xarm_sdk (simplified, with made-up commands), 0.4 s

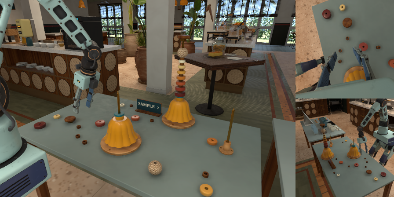R 458 166 158, 0 35 -94, 100 -1 0, 64. Base. Camera -106 -493 524, 81 44 -38, 48 -88 0
arm.set_servo_cartesian([457.9, 166.2, 157.9, -179.8, -20.4, 89.3])
arm.set_gripper_position(397)
base.move(0.0, 0.0, 0.0)

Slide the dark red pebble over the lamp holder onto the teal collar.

arm.set_servo_cartesian([436.3, 281.5, 128.9, -179.8, -11.4, 95.9])
arm.set_gripper_position(487)
base.move(0.0, 0.1, 0.0)
